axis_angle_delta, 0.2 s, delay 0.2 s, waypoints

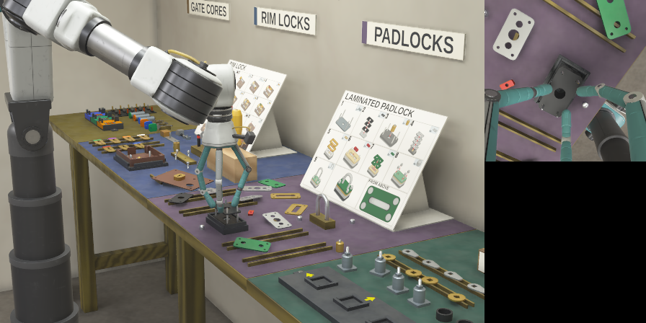R 411 -164 54, 1 -1 -100, -99 -12 -1, 40, tips 0 -29 199, 20 14 198, -21 14 198. Base. Camera -130 -1791 628, 33 91 -26, 94 -34 -1

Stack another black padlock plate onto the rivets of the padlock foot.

position: 0.0 0.0 -1.9; gripper: 2.6; thumb: 0.0 0.2 -0.1; index: 0.0 -0.2 0.0; middle: 0.0 -0.2 -0.1
base: 0.0 0.0 0.0
